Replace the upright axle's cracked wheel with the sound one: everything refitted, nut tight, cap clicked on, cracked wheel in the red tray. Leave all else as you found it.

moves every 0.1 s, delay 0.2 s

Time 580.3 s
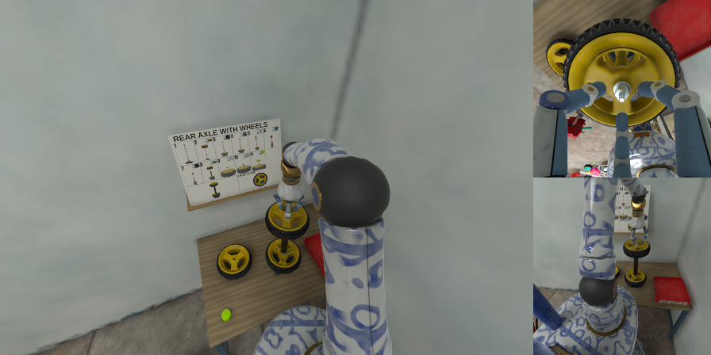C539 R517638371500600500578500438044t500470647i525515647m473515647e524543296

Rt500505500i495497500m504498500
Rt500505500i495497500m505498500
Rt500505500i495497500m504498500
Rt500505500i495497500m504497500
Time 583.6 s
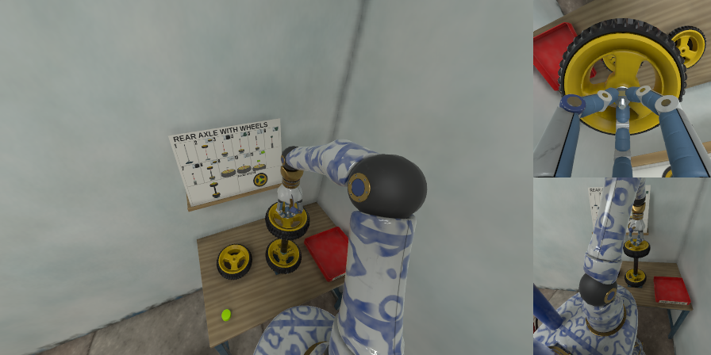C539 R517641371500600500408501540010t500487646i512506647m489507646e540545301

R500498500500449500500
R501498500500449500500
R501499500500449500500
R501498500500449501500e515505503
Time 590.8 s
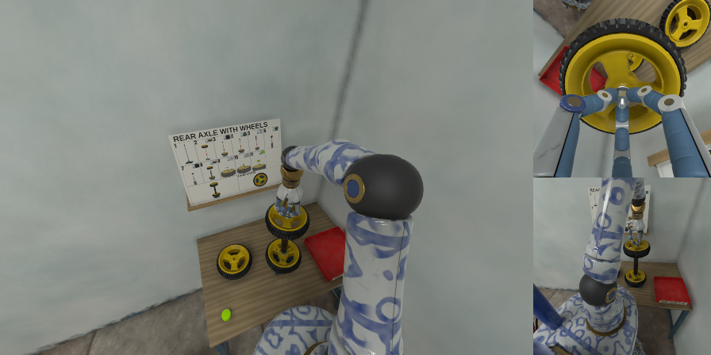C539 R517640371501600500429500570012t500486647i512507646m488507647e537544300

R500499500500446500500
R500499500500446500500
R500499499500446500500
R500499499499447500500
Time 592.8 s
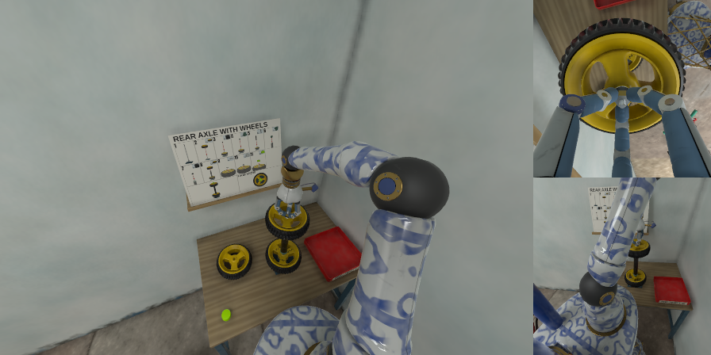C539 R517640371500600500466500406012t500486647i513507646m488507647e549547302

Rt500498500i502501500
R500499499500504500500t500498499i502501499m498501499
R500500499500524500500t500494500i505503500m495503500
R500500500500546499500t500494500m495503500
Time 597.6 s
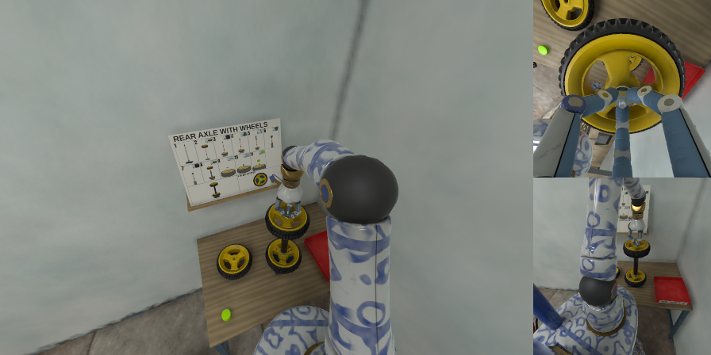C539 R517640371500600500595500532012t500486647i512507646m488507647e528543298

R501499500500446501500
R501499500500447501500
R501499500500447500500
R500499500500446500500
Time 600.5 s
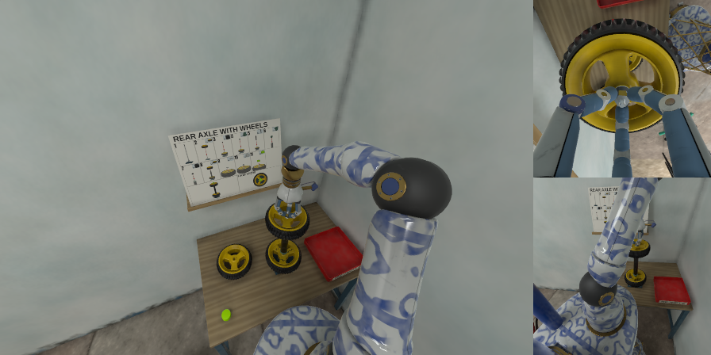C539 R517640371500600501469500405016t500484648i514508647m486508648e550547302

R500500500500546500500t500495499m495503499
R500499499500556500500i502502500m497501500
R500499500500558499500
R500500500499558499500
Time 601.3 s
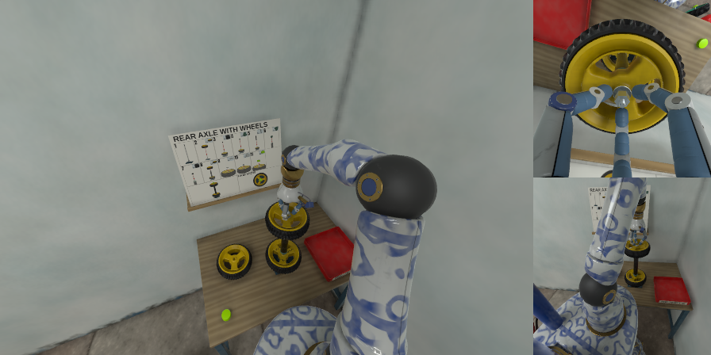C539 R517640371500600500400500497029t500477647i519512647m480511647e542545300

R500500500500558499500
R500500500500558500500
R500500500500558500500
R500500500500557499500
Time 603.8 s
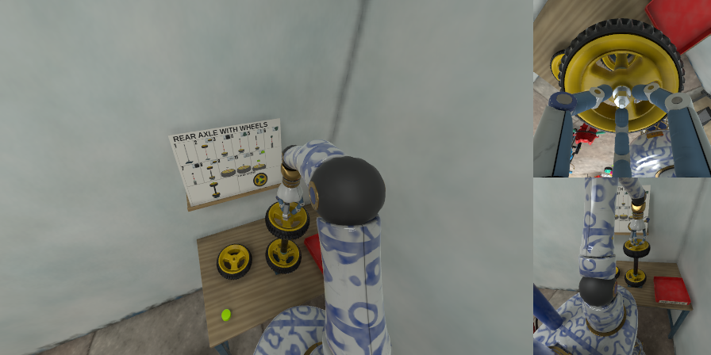C539 R517640371500600500565500424028t500478647i519511647m481511647e524544297

R501499500t500505500i495497500m505497500
Rt500505500i495497500m506497500
Rt500502499i497498498m504498498
R500500500500496500500t500506496i492495495m509495494
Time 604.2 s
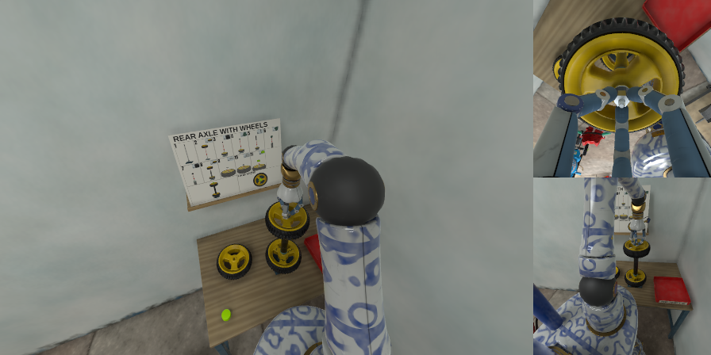C539 R517640371500600500561500421015t500484647i513508647m487507648e523544297

R500500500500478500500t500510494i487492492m514492491
R500500500500458500500t500512494i486491491m515492491
R500499500500448500500t500511495
R500499500500446501500
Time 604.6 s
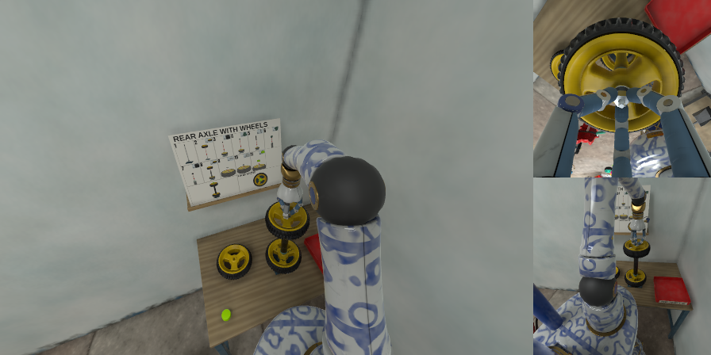C539 R517640371500600500572500430012t500485646i512507647m488506647e524544297

R500499500500446501500
R500499500500446500500
R500499499500446500500
R500499499499446501500
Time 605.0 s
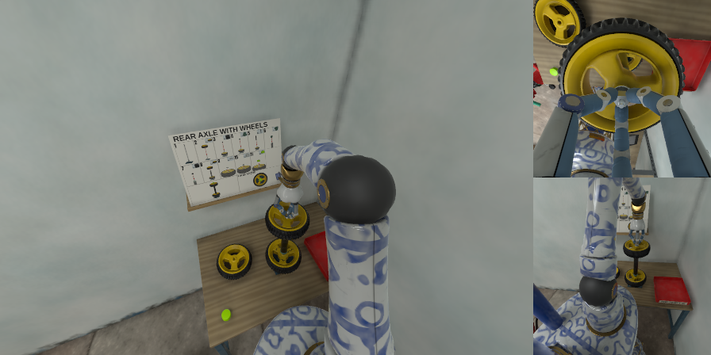C539 R517640371500600500600500502012t500486646i511507646m488506647e527543298

R501499499499446501500
R500499500500446500500
R500499499500447500500
R500499499499447501500
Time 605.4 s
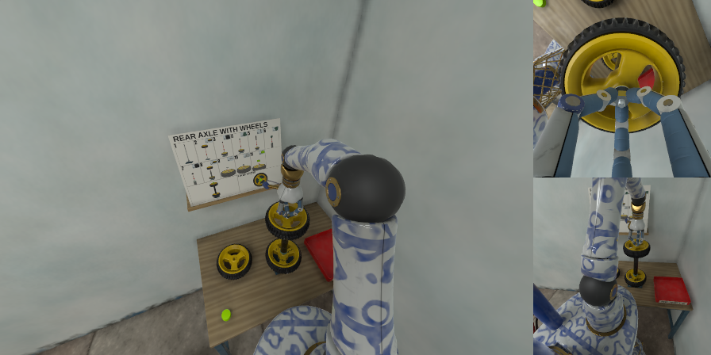C539 R517640371500600500567500574012t500486646i511507647m488507647e531543298

R501499499499446501500
R501499499500446500500
R501499499500446500500
R501499500500447500500e512502503
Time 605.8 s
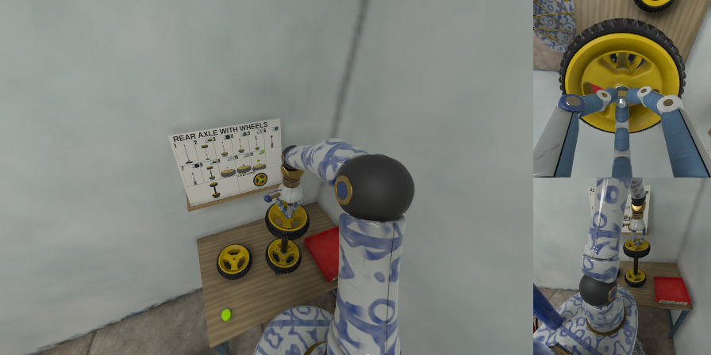C539 R517640371500600500493500600012t500486646i512508647m488507647e534544299

R501499500500446500500
R501498500500446500500
R500499500499447500500
R501499500499447500500
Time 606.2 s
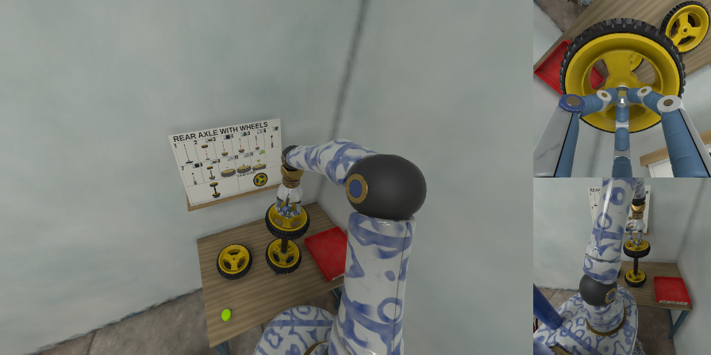C539 R517640371500600501423500564012t500486646i512508647m488507647e538544299

R501498499500446501500
R501498499500446501500
R501498500500446500500
R500499500500447500500
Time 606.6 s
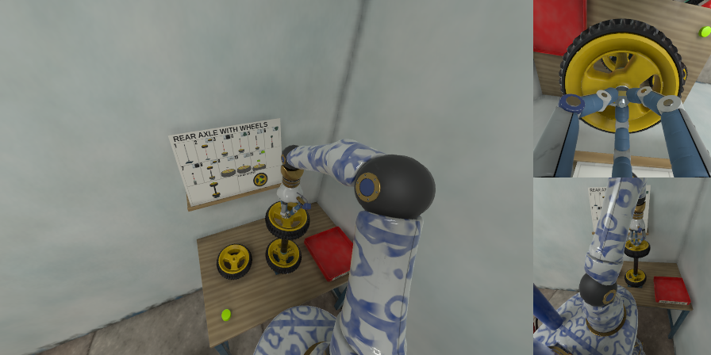C539 R517640371500600500400500499012t500486646i511508647m488507647e543545300

R500498500500447500500
R501498500500450500500
R501498500500468500500
hold
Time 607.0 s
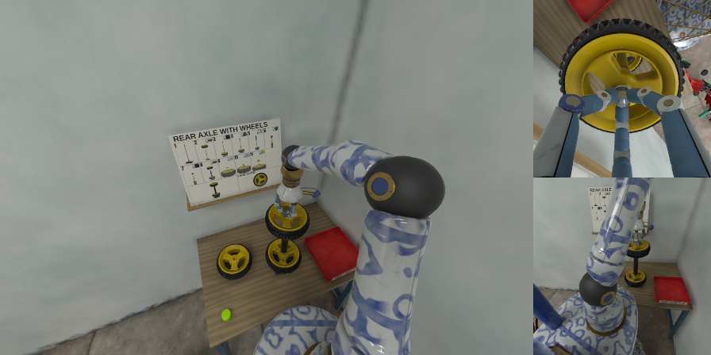C539 R517640371500600500440500420012t500486646i511508647m488507647e547546302

hold
hold
R500498500500497500500t500505497i494495496m508496496
R500498500500495500500t500499500i499500500m501500500
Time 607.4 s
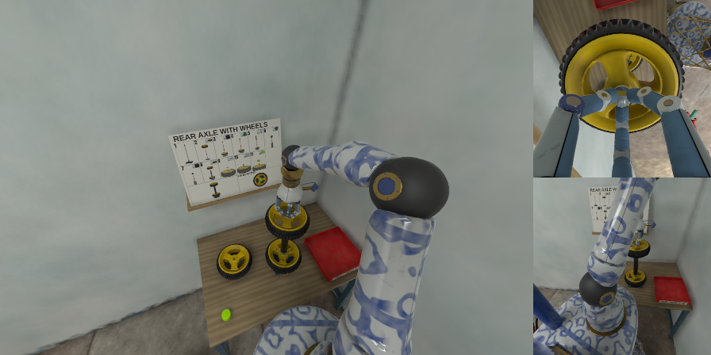C539 R517640371500600500465500406012t500486646i511508647m488507647e549547302

R501499500500497500500i501500500m499500500
Rt500499500i501501500m499501500
R500499500t500498500i502501499m499501499
R500499500500504500500t500497500i503501500m498501499
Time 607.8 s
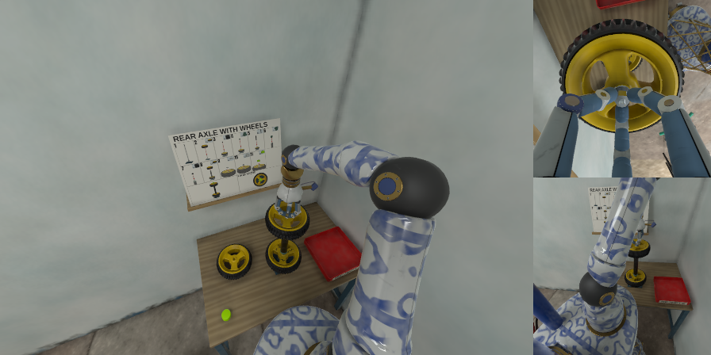C539 R517640371500600500469500405015t500485647i512509647m486508648e549547302

R500500499500524500500t500494500i506503500m494504499
R500500499500546500500m495503500
R499500500500556500500i504501500
R500500500500557500500
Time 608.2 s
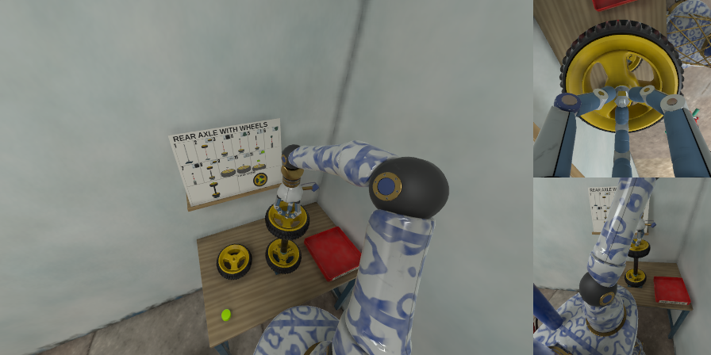C539 R517639371500600500455500411021t500481647i515510647m484509647e548547302

R500500500500558499500t500499500i501500500
R500500500500558499500
R500500500500558500500
R500499500500557500500
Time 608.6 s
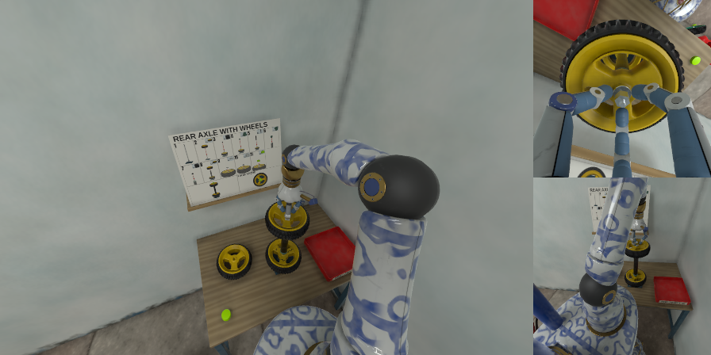C539 R517639371500600500403500475028t500478647i519511647m480511647e543545301

R500499500500557499500
R500500500500558499500
R500500500500558500500
R500500500501558500500
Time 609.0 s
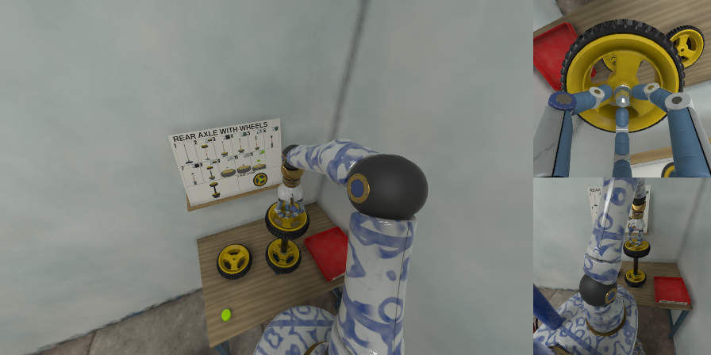C539 R517639371500600500418500558029t500477647i519511647m480511647e538544300

R500500500501558499500
R500500500500558499500e495499499
R500500500500558500500
R501500500500558500500
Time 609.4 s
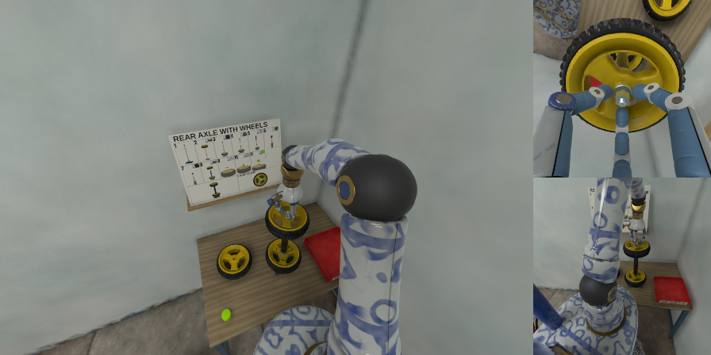C539 R517639371500600501492499600029t500477647i519511647m480511647e533543298

R500499500500558500500
R500499500500558499500
R500500500501557499500
R499500500501558500500
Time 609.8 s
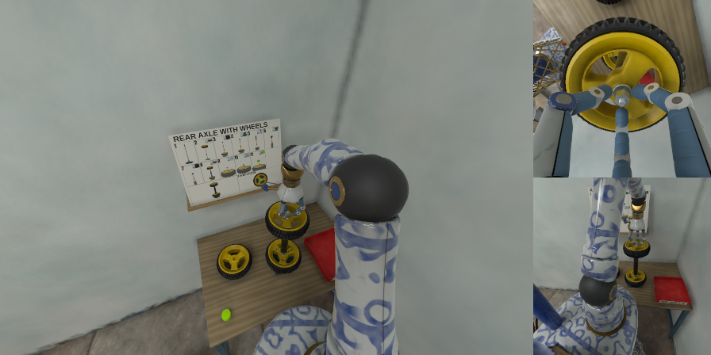C539 R517640371500600500572500570029t500477647i519511647m480511647e531543298

R500500500500558500500
R500500500500558499500
R500500500500558499500
R500499500501554499500
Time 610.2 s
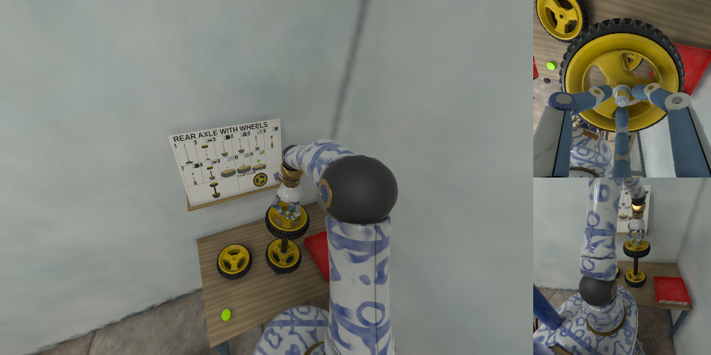C539 R517640371500600500600500490029t500477647i519511647m480511647e527543298

R500499500501533500500
R500500500500511500500
hold
R500500500500500500500
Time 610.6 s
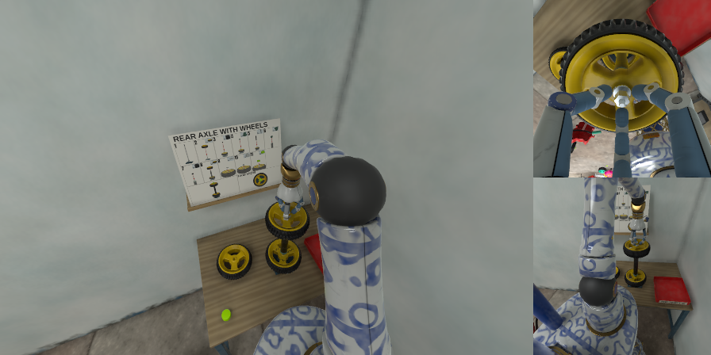C539 R517639371500600501568501427029t500477647i519511647m480511647e524543297

R500500499500501500500t500503500i497498500m503498500
R500500499500504500500t500505500i495497500m505497500
R500501500500506500500
R500501500500505500500t500505500i495497500m505497500
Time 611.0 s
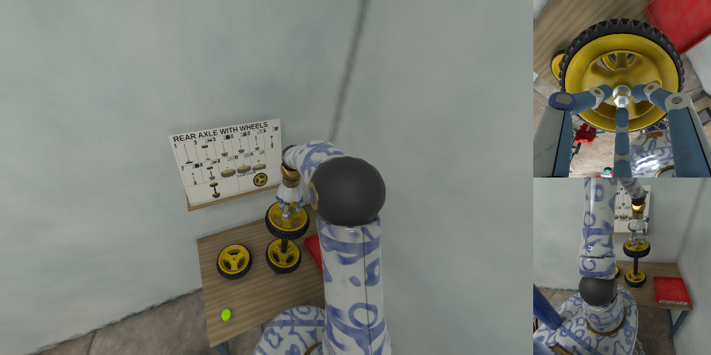C539 R517640371500600500566500425028t500478647i519511647m481511647e524544297

Rt500501500i498499499m502499499
Rt500504498i494496497m506497497
Rt500508496i489494494m511494494
Rt500510496i488493494m512493494
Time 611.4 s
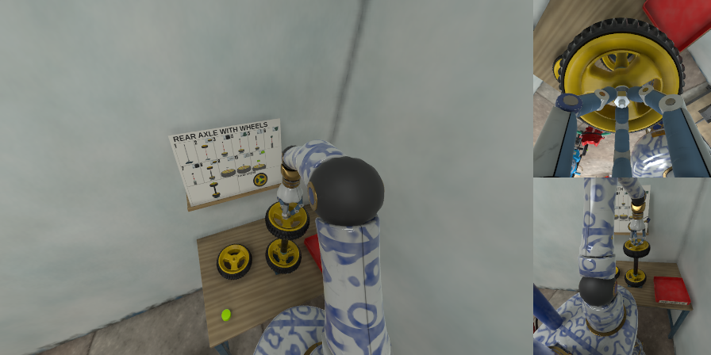C539 R517640371500600500561500421014t500484646i513507646m487507646e523544297

R500499500500496500500
R500499500500477500500
R500499500500457500500i489493494m511494494
R500499500500447500500i488492493m512494493
R500499500500445501500t500509496m513493493
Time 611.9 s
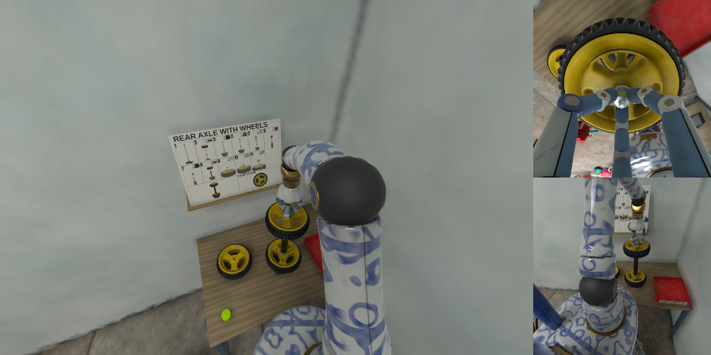C539 R517640371500600500578500438012t500486646i512507646m488507646e524544297

R501499500499445501500
R500499500499446500500
R500499500500446500500
R500499499500445501500
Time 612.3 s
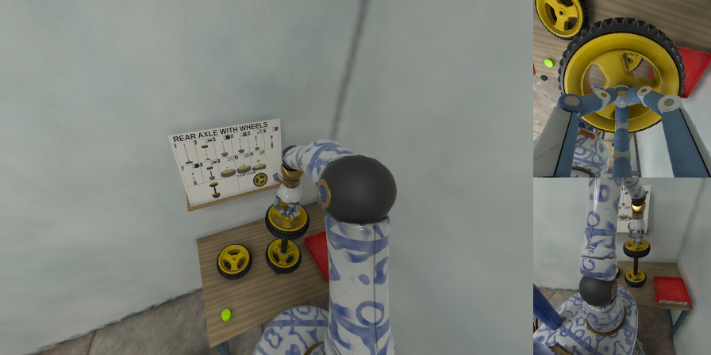C539 R517640371500600500599500515012t500485646i512507646m488506646e527543298

R500499499500445501500
R500499499499445501500
R500499499499445500500
R500499500500446500500
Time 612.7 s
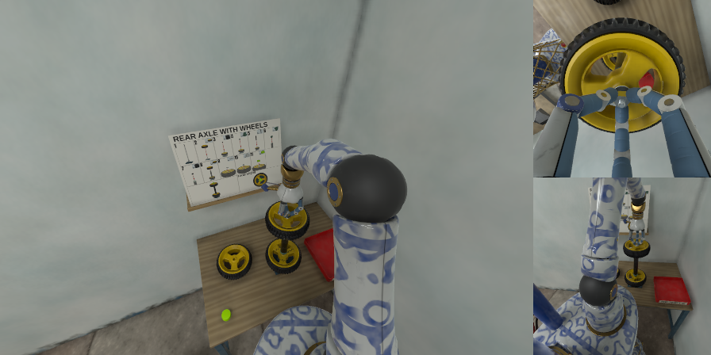C539 R517640371500600501565500576012t500486646i512507646m488507646e530543298

R500499499500446501500e512501502
R500499499500445501500
R501499499500445500500
R500499499500446500500
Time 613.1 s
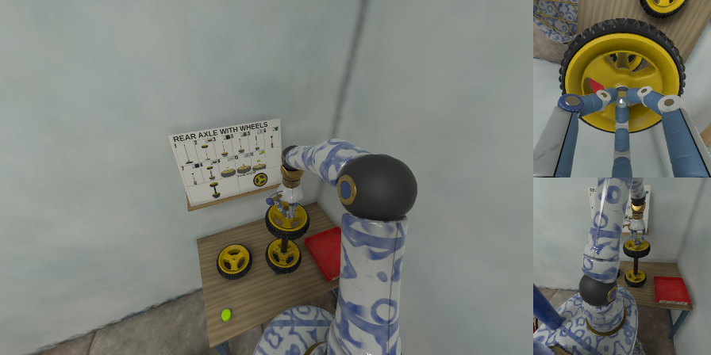C539 R517640371500600500478500597012t500486646i512507646m488507646e534544299

R500499499499445500500
R501499500499445500500
R501499500500446500500
R501499499500446501500
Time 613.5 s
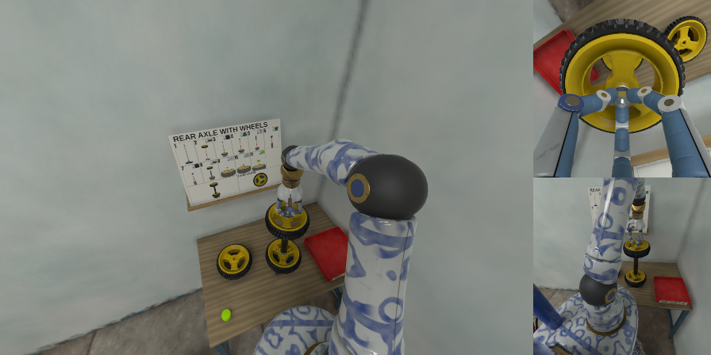C539 R517640371500600500413500550012t500486646i512508646m488507646e538544299

R501499499500445501500
R500499500500445500500
R500499500500445500500
R501498500500449500500m514494493
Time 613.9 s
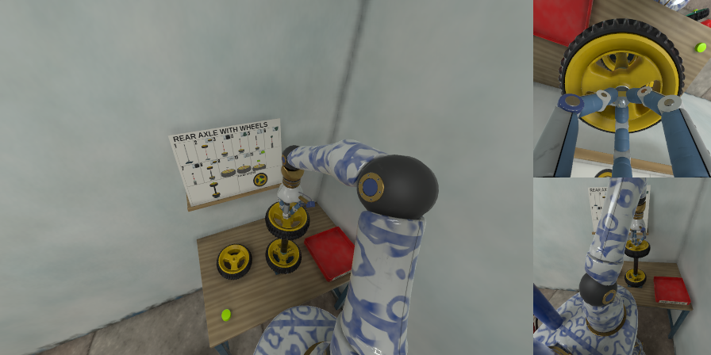C539 R517640371500600500404500470012t500486646i511508646m488507646e543545300

R500496500500469500500
R500493499500489500500
R500488500
R500484500
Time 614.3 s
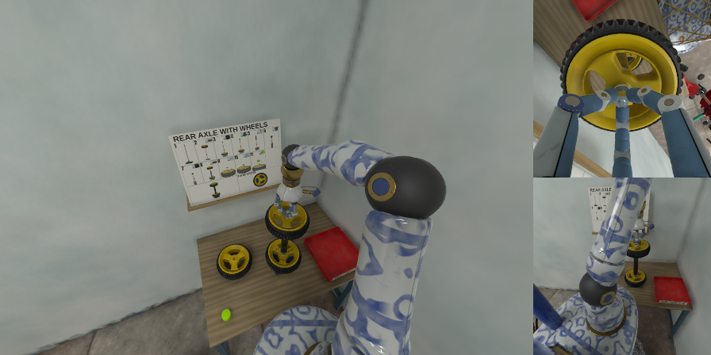C539 R517639371500600500437500422012t500486646i512507646m488507646e547546301

R500484500
R500487499
R500492500
hold
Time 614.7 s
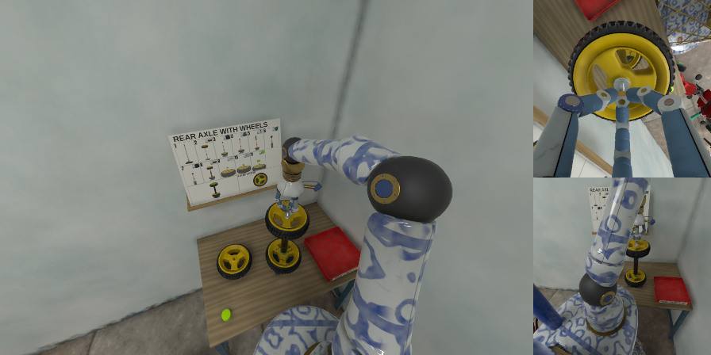C539 R517632371500600500437500422012t500486646i512507646m489507646e546545299

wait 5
R500500500
hold
Ri487493493m512493493
R500500500
R499500500
